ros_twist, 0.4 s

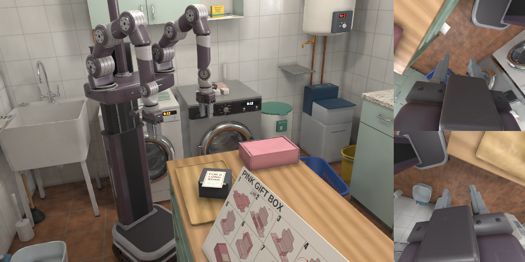R 344 -129 169, 1 0 -100, 100 -3 1, 45. L 350 210 170, 0 -1 -100, -100 2 0, 45. Base. Camera 1421 -914 746, -66 64 -39, 72 70 -6

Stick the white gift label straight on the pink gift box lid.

right_twist: {linear: {x: 0.001, y: -0.003, z: -0.001}, angular: {x: 0.01, y: 0.00, z: 0.00}}
right_gripper: {position: 0.045}
left_twist: {linear: {x: 0.001, y: -0.003, z: 0.000}, angular: {x: 0.00, y: 0.00, z: 0.00}}
left_gripper: {position: 0.045}
cmd_vel: {linear: {x: 0.046, y: -0.193}, angular: {z: 0.172}}
